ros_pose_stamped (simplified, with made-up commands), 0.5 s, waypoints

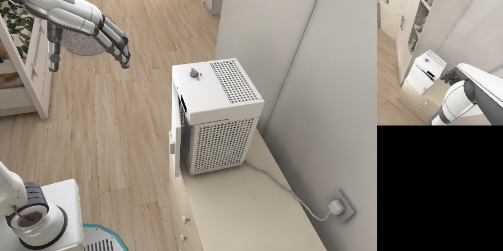R 366 73 621, 0 0 -100, 100 0 0, 136, tips 21 -15 175, 30 148 177, 6 149 178, -18 150 173, -40 147 146. Camera 385 -548 1031, 26 62 -74, 94 -34 5
pose: {position: {x: 0.3657, y: 0.0729, z: 0.6209}, orientation: {x: -0.707, y: -0.707, z: 0.000, w: 0.000}}
gripper: {position: 0.1363}
thumb: {thumb_x: 0.0212, thumb_y: -0.0155, thumb_z: 0.1753}
index: {index_x: 0.0299, index_y: 0.1484, index_z: 0.1770}
middle: {middle_x: 0.0056, middle_y: 0.1491, middle_z: 0.1780}
ring: {ring_x: -0.0178, ring_y: 0.1497, ring_z: 0.1727}
little: {little_x: -0.0399, little_y: 0.1470, little_z: 0.1459}

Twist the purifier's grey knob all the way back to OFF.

gripper: {position: 0.1073}
index: {index_x: 0.0226, index_y: 0.1484, index_z: 0.1764}
middle: {middle_x: 0.0071, middle_y: 0.0753, middle_z: 0.1403}
ring: {ring_x: -0.0163, ring_y: 0.0765, ring_z: 0.1476}
little: {little_x: -0.0344, little_y: 0.0931, little_z: 0.1476}
